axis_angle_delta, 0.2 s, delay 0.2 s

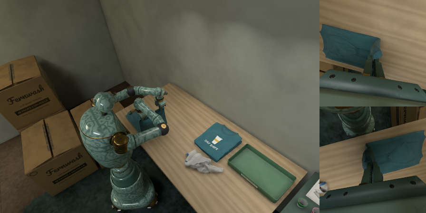R 330 43 246, -1 14 -99, -5 99 14, 5. L 526 51 244, -1 14 -99, 5 -99 -14, 6. Base. Camera -7 -1113 1428, 31 68 -67, 84 -52 -14

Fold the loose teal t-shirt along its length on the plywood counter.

right position: 0.0 -2.8 0.0; rotation: -0.94 0.35 0.07 0.2; gripper: 0.6
left position: 0.0 -2.7 0.0; rotation: -0.61 -0.79 0.08 0.1; gripper: 0.6
base: 0.0 2.7 0.1
